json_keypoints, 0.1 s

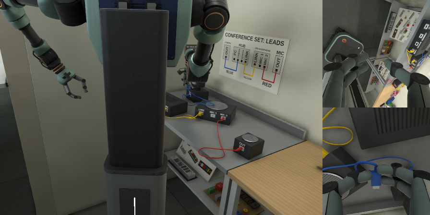R 617 -233 148, 13 -3 -99, 87 49 10, 9, tips 0 -15 130, 12 9 128, -12 14 130. L 376 346 177, 13 -57 -81, 59 -62 52, 30, tips 0 24 146, 12 -23 147, -12 -23 147. Base. Camera -798 -89 608, 92 1 -39, 3 -100 3
{"right": {"points": [600.7, -229.1, 267.0, 603.9, -239.7, 146.6, 629.1, -225.5, 149.6], "thumb": [0.0, -14.9, 129.8], "index": [11.5, 9.0, 128.3], "middle": [-11.5, 13.5, 130.5]}, "left": {"points": [360.6, 414.3, 274.9, 390.3, 330.9, 190.1, 361.2, 361.6, 164.2], "thumb": [0.0, 23.9, 145.6], "index": [11.5, -22.8, 146.8], "middle": [-11.5, -22.8, 146.8]}, "base": [0.0, 0.0, 0.000]}

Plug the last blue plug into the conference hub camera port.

{"right": {"points": [600.1, -228.9, 267.3, 607.4, -237.4, 147.4, 624.7, -227.7, 149.4], "thumb": [0.0, 0.2, 120.0], "index": [11.5, 0.8, 123.9], "middle": [-11.5, 1.6, 123.8]}, "left": {"points": [360.2, 414.2, 274.7, 390.2, 330.6, 190.2, 360.8, 361.7, 163.9], "thumb": [0.0, 24.4, 146.0], "index": [11.5, -23.1, 146.9], "middle": [-11.5, -23.1, 146.9]}, "base": [-4.7, -1.2, 0.059]}
